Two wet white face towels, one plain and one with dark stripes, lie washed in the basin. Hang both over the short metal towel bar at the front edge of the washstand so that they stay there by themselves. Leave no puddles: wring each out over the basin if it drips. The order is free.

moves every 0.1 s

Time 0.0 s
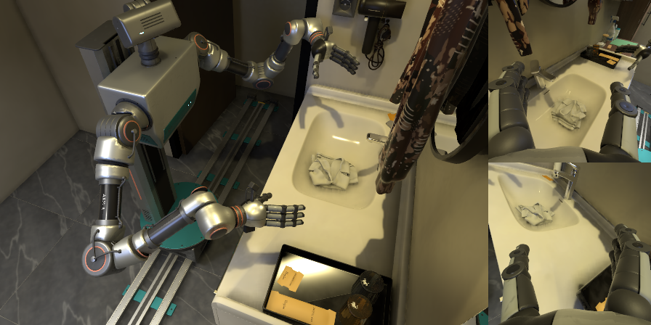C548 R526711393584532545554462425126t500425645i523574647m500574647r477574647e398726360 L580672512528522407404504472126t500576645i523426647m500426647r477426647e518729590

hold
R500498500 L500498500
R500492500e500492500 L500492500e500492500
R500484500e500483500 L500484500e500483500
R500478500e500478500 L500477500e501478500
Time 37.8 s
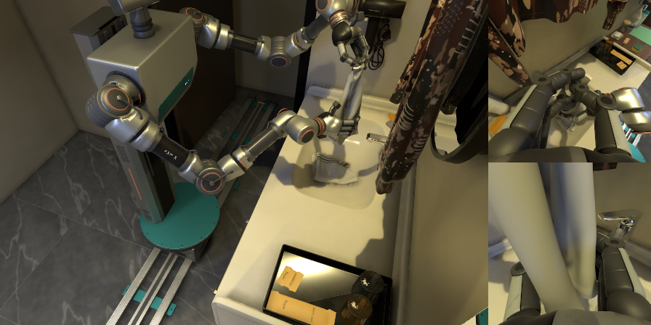C548 R593701480584521549550500414019t500477645i523513647m500513647r477513647e467718427 L589648482535550421408501460000t500504642i523512640m500488649r477508641e534684566

Rt500506500i500495500m500495500r500495500
Rt500506500i500495500m500495500r500495500
Rt500506500i500495500m500495500r500495500
Rt500506500i500495500m500495500r500495500
Rt500506500i500495500m500495500r500495500
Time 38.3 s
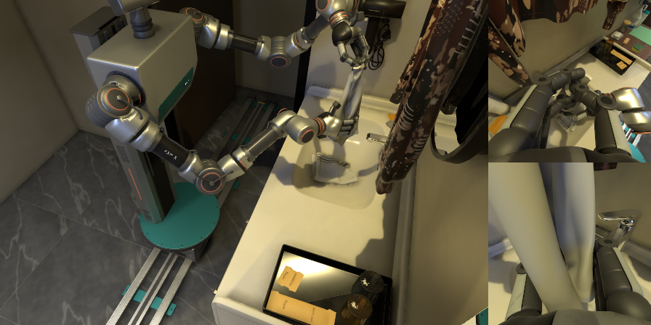C548 R593701480584521549550500414005t500484646i523507647m500507647r477507647e467718427 L589648482535550421408501460000t500504642i523512640m500488649r477508641e534684566

Rt500507500i500494500m500494500r500494500
Rt500508499i500495500m500493499r500495500
Rt500509496i500496498m500494497r500496498
Rt500520490i500491495m500487494r500491495
Rt500529484i500486493m500481491r500487493
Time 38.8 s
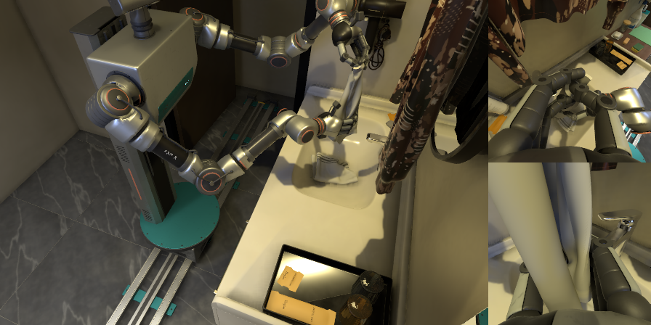C548 R593701480584521549550500414003t500486647i523501646m500507648r477501646e467718427 L589648482535550421408501460000t500504642i523512640m500488649r477508641e534684566

Rt500530483i500487494m500480491r500487494
Rr500491496
hold
Rm500478490r500497498
hold
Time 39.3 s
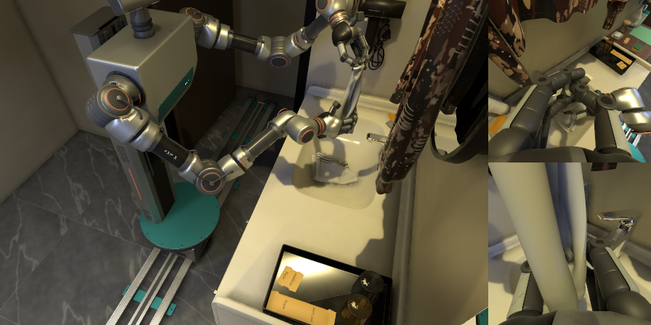C548 R593701480584521549550500414001t500490645i523495644m500508649r477490641e467718427 L589648482535550421408501460000t500504642i523512640m500488649r477508641e534684566

hold
hold
hold
hold
hold
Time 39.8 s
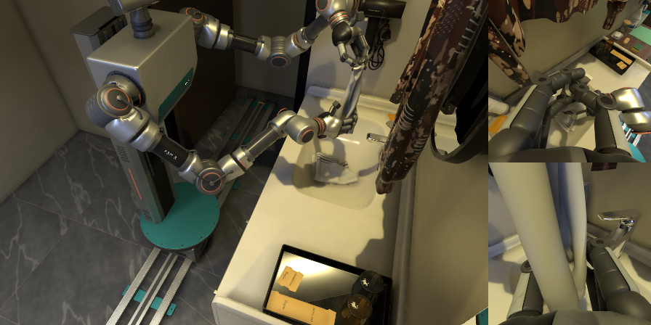C548 R593701480584521549550500414001t500490645i523495644m500508649r477490641e467718427 L589648482535550421408501460000t500504642i523512640m500488649r477508641e534684566

hold
hold
hold
hold
hold
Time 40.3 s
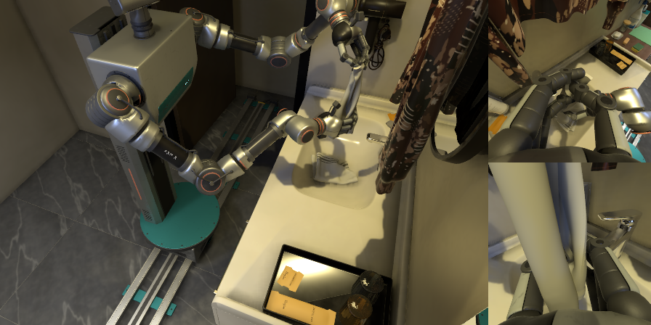C548 R593701480584521549550500414001t500490645i523495644m500508649r477490641e467718427 L589648482535550421408501460000t500504642i523512640m500488649r477508641e534684566

hold
hold
hold
hold
hold
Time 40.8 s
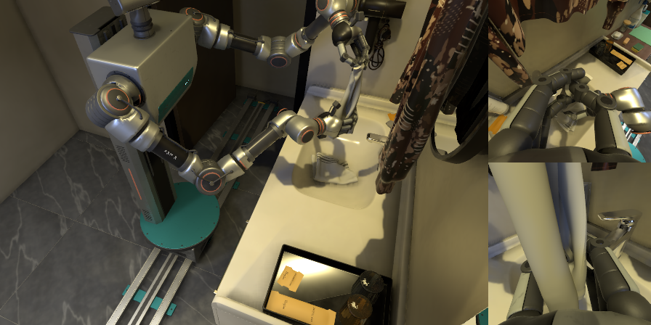C548 R593701480584521549550500414001t500490645i523495644m500508649r477490641e467718427 L589648482535550421408501460000t500504642i523512640m500488649r477508641e534684566

hold
hold
hold
hold
hold
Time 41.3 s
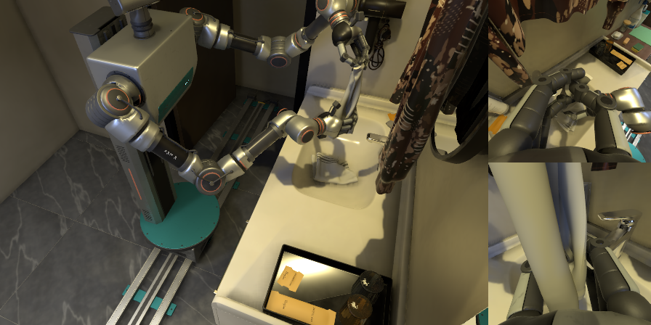C548 R593701480584521549550500414001t500490645i523495644m500508649r477490641e467718427 L589648482535550421408501460000t500504642i523512640m500488649r477508641e534684566

hold
hold
hold
hold
hold
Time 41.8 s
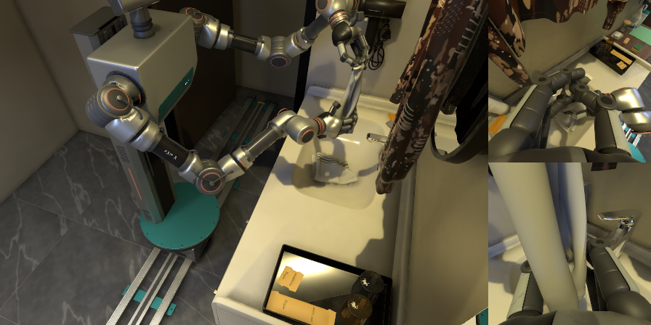C548 R593701480584521549550500414001t500490645i523495644m500508649r477490641e467718427 L589648482535550421408501460000t500504642i523512640m500488649r477508641e534684566

hold
hold
hold
hold
R494500489500498499500 L504519507499502500500e494515504
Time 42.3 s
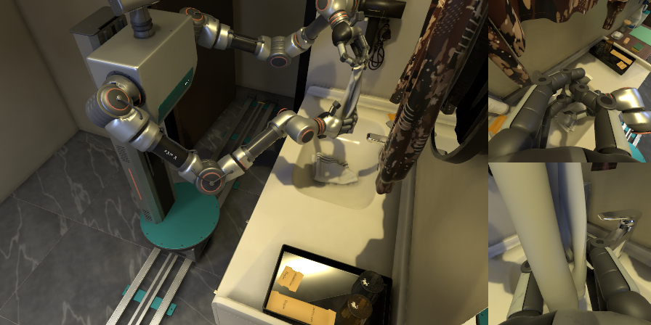C548 R593701480584521549550500414001t500490645i523495644m500508649r477490641e467718427 L589648482535550421408501460000t500504642i523512640m500488649r477508641e534684566

R489500478500497499500 L508539515498505500500e487529511
R487500474500496499500 L509546517498506500500e484532515
R487499474501496499500 L509547516498506499500e484529514
R487499474501496499500 L507547514496506498500e481531511
R487499474501496499500 L506548512493506498500e478533508
